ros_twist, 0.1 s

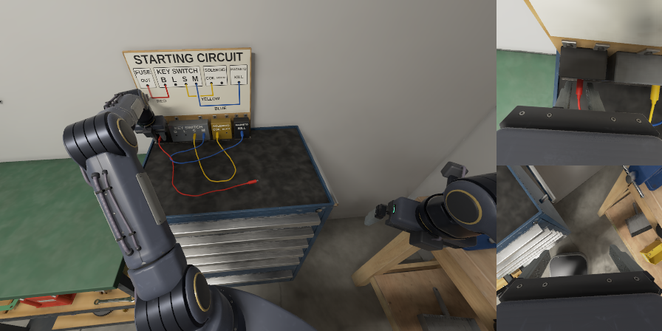R 375 -175 148, 34 0 -94, 0 -100 0, 110. L 494 660 51, 33 20 -92, 51 -86 0, 26. Base. Head 25 45. Camera 46 36 559, 64 30 -71, 43 -90 0

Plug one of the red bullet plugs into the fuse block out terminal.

right_twist: {linear: {x: 0.000, y: 0.000, z: 0.000}, angular: {x: 0.00, y: 0.00, z: 0.00}}
right_gripper: {position: 0.110}
left_twist: {linear: {x: 0.000, y: 0.000, z: 0.000}, angular: {x: 0.00, y: 0.00, z: 0.00}}
left_gripper: {position: 0.028}
cmd_vel: {linear: {x: -0.003, y: -0.002}, angular: {z: 0.01}}
head: {pan: 0.00, tilt: 0.00}
